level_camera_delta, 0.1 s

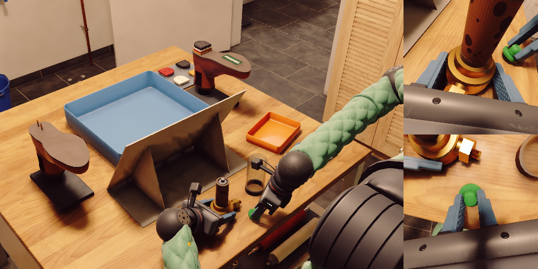R 163 968 928, -37 91 16, 40 0 92, 20. L 61 972 939, 60 42 68, 75 0 -66, 68. Camera 993, 0 60 80, 100 -1 0

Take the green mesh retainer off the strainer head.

R502505499499500499524 L500501500500500500490
